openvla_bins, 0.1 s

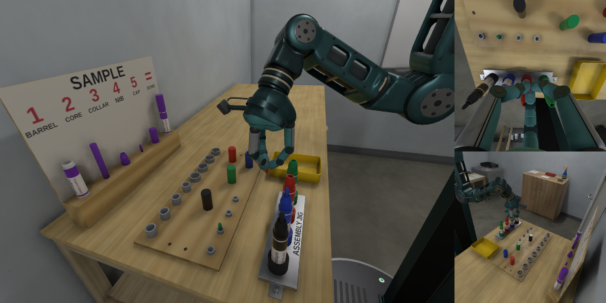R 86 24 469, 6 86 50, 74 -37 56, 2, tips 0 -9 152, 8 5 151, -8 5 151. Base. Camera 406, -6 -86 -50

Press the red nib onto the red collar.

137 125 120 128 128 128 17 128 128 128 128 128 128 128 128 128 128 128 128
